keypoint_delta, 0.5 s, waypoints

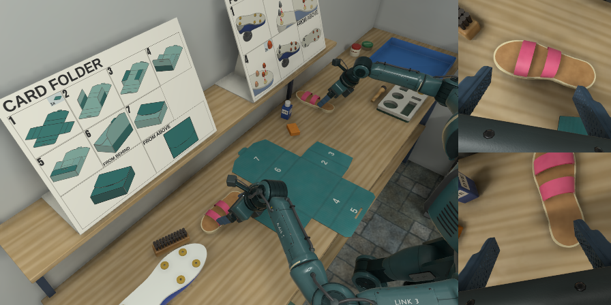R 398 877 1186, -39 88 28, 65 4 75, 90. L 7 867 630, -48 81 35, 59 0 81, 98. Base. Camera 1760, 0 71 71, 100 0 0

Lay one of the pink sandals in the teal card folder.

R493503554514509496514503496 L492516509495492507491491510
